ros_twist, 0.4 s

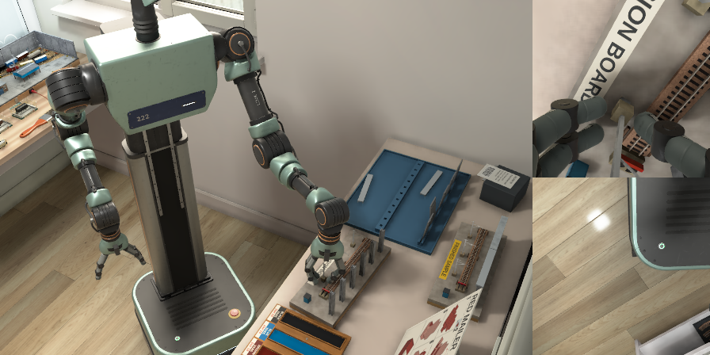R 99 -241 670, 0 0 -100, -1 100 0, 126, tips 0 -75 146, 12 74 147, -12 74 147. L 577 243 826, 5 -11 -99, 58 81 -7, 20, tips 0 18 144, 12 -18 145, -12 -20 147. Base. Camera 1527 -369 2139, -70 33 -64, 46 89 -4

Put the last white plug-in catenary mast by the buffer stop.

right_twist: {linear: {x: -0.001, y: 0.000, z: 0.000}, angular: {x: 0.00, y: 0.00, z: 0.00}}
right_gripper: {position: 0.126}
right_thumb: {thumb_x: 0.000, thumb_y: 0.000, thumb_z: 0.000}
right_index: {index_x: 0.000, index_y: 0.000, index_z: 0.000}
right_middle: {middle_x: 0.000, middle_y: 0.000, middle_z: 0.000}
left_twist: {linear: {x: -0.001, y: 0.000, z: 0.003}, angular: {x: 0.00, y: 0.00, z: 0.00}}
left_gripper: {position: 0.029}
left_thumb: {thumb_x: 0.000, thumb_y: 0.006, thumb_z: 0.000}
left_index: {index_x: 0.000, index_y: -0.005, index_z: 0.002}
left_middle: {middle_x: 0.000, middle_y: 0.000, middle_z: 0.000}
cmd_vel: {linear: {x: 0.000, y: 0.000}, angular: {z: 0.000}}
